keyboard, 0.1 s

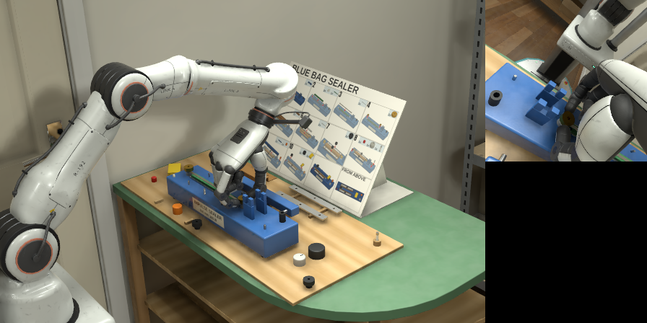R -49 883 1568, -1 100 -1, -80 -2 -61, 12, tips 25 43 154, 25 89 157, 9 63 99, -14 59 88, -30 57 79. Base. Camera 960, -2 44 90, 100 5 0

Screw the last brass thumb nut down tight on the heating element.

> z2 thumb -7 1 0 index 5 -2 0
